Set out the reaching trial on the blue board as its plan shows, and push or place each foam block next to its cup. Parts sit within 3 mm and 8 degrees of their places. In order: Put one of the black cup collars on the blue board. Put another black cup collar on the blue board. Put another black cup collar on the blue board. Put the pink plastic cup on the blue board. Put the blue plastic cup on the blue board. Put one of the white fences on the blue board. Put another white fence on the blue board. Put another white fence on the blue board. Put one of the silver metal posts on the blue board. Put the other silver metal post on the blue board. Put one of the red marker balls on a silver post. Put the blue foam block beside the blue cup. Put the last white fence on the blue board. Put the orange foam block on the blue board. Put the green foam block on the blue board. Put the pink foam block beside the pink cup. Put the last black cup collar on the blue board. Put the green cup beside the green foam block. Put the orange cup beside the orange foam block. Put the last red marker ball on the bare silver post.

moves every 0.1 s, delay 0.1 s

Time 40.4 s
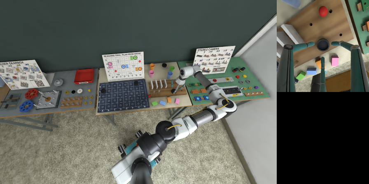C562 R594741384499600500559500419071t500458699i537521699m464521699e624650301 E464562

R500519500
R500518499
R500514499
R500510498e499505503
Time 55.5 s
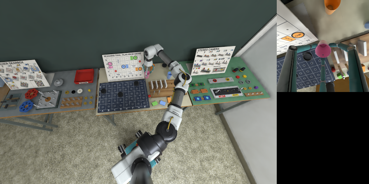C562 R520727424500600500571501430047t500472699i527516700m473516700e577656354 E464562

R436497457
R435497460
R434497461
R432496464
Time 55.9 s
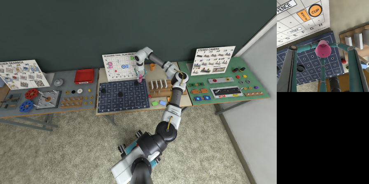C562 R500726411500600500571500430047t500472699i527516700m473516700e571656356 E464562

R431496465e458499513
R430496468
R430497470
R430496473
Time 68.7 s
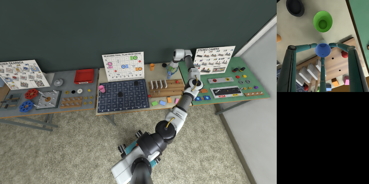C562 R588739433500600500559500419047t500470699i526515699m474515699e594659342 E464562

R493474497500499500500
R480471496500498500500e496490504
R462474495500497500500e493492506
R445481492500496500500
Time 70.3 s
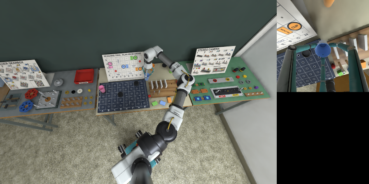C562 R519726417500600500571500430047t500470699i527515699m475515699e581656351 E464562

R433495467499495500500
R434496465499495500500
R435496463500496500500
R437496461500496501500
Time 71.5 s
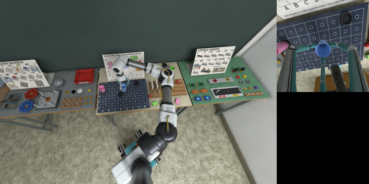C562 R461723382500600500581500441047t500470699i527515699m475515699e549655362 E464562

R475509476500497500500
R485513484500498500500
R492514491i485493496m514492496
R497510496
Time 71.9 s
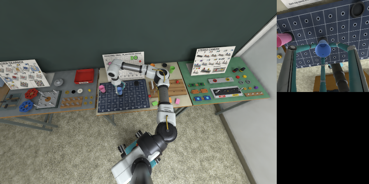C562 R453726374500600500583500444047t500470699i527515699m475515699e542657363 E464562

hold
hold
hold
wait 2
R500499499
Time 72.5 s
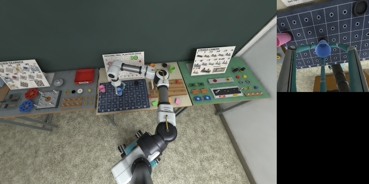C562 R453728374500600500583500444047t500470699i526516699m475515699e541658363 E464562

R501499499
hold
hold
R500499499
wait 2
R500499499i485491496
R500499500
R500500501
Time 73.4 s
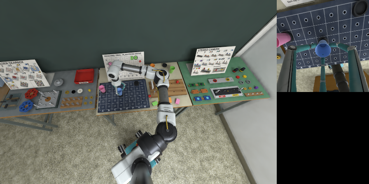C562 R453729374500600500583500444047t500470699i526516699m475515699e541658363 E464562

R500502501
R500503500
R500504499
R500505498
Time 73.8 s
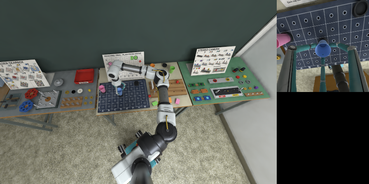C562 R453729375500600499583500444047t500470699i526516699m475515699e541658363 E464562

R500505498
R500505498
R500504499
R500504499
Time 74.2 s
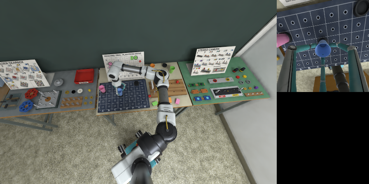C562 R453731375500600499583500444047t500470699i526516699m475515699e541659363 E464562

R499504499
R499503499
R499502498
R500501498
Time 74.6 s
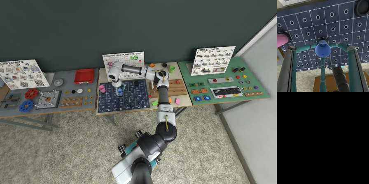C562 R453733375500600499583500444047t500470699i526516699m475515699e541660363 E464562

hold
hold
R500499499t500508498i489494497m511495497
R500497499t500503499i496498499m504498499
Rt500499500i501500500m499500500
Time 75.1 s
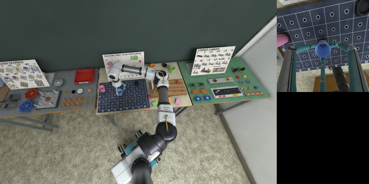C562 R453734375500600500583500444047t500470699i526515699m475515699e541660363 E464562

Rt500499500i501500500m499500500
Rt500498500i501501500m499501500
R500497498t500498500i502501500m498501500
R500495498t500495500i505503500m494503500
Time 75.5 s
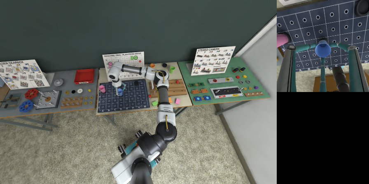C562 R453733375500600499583500444052t500467699i529517699m473516700e541660363 E464562

R500491499t500493500i506503500m493504500
R500482499500503500500
R501473499500506500500
R505463500500512500500t500499501
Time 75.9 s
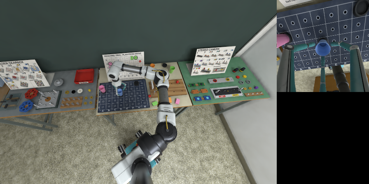C562 R453730375499600499582500443066t500460699i534520699m466520700e541659363 E464562

R510458501500518499500
R519457504501522499500
R528459505500524500500
R537465507500525500500
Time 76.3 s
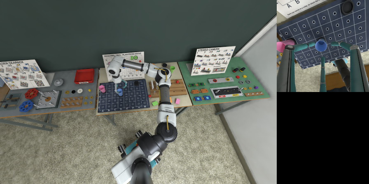C562 R457717376500600500569500428067t500460700i534520699m466520700e544654363 E464562

R544472509500525500500e539488494
R547479511500525499500
R549485511500525499500
R551490511500525499500
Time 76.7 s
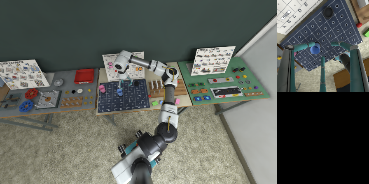C562 R470709379499600500547500412067t500460700i534520699m466520700e555650361 E464562

R552493512500526500500
R552496512500526500500
R552497512500525500500
R552498511500525499500
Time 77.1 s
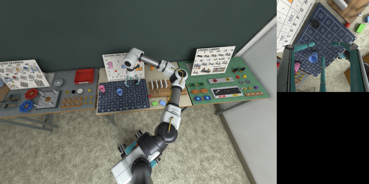C562 R487707384499600500520500402067t500460700i534520699m466520700e569650357 E464562

R552498511500525499500
R552499511500525499500
R552499512500525500500
R552499512500525500500
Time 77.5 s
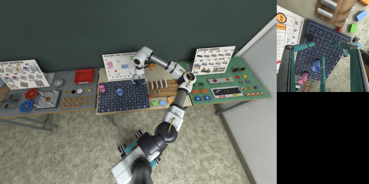C562 R503707388500600500492500400067t500460700i534520699m466520700e581651352 E464562

R552498512500526500500
R552498512500526500500
R552499512500526499500
R552499511500525499500
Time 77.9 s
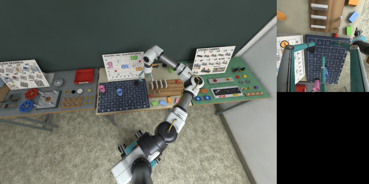C562 R520707392499600500464500407067t500460700i534520699m466520700e592651345 E464562

R552500511500525499500
R552500511500525500500
R551501512500525500500
R551503512500525500500
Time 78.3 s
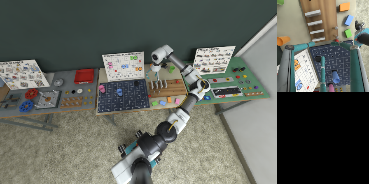C562 R537707396500600500440500420067t500460700i534520699m466520700e600652338 E464562

R551506512500525500500
R551510511500525499500
R550514510500526499500
R547519510501526499500
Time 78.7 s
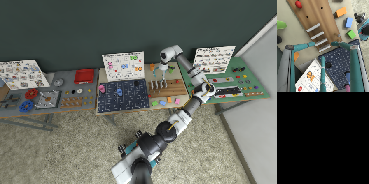C562 R553710400500600500420499440067t500460700i534520699m466520700e606652331 E464562

R545524510501525500500
R539529508501524500500
R533533507500523500500
R523534504500521499500
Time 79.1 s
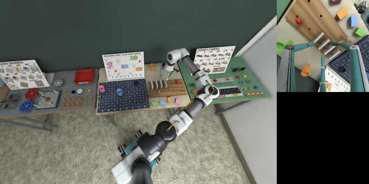C562 R567718404500600500406500465067t500460700i534520699m466520700e611652326 E464562

R516534503500519499500
R508529501501516500500
R504525499501512500500
R501518499501508500500
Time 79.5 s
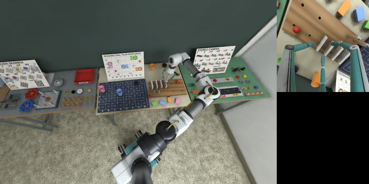C562 R572729405500600500401500485067t500460700i534520699m466520700e612653325 E464562

R500513498
R500507499
hold
hold
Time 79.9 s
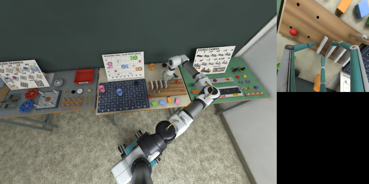C562 R573734405500600500400500490067t500460700i534520699m466520700e612653324 E464562

hold
R499501499t500503500i498499500m502499500
R500505499t500509500i493496500m507496500
R500511499t500513500i490494500m510494500
R500517499t500513500i490494500m510494500
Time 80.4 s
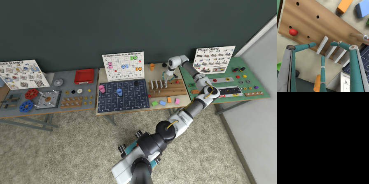C562 R573735405500600500400500490056t500466700i530517699m470517700e612653325 E464562

R500519499t500506500i491495500m505497500
R499518499t500504500i496498500m504497500
R499514499t500503499m502499499
R499509499t500508498i494497498m508496498
